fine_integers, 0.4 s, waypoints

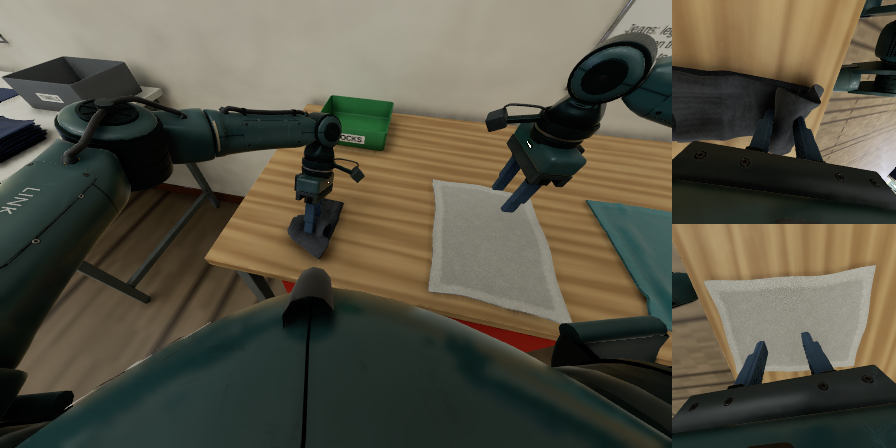R 384 -357 972, 1 0 -100, 98 -22 1, 48. L 433 22 858, -43 18 -88, -82 33 47, 28. Base. Head -5 52. Camera 104 -6 1277, 61 -5 -79, -9 -100 0
38381,-35669,97174,24462,19613,35,4824,43253,2186,85802,15666,-23332,-5787,2785,0,0,0,-854,9091

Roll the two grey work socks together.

38441,-35653,97164,24489,19579,65,4824,44215,1702,86002,16682,-24813,-2962,4433,-22,41,4,-850,9090
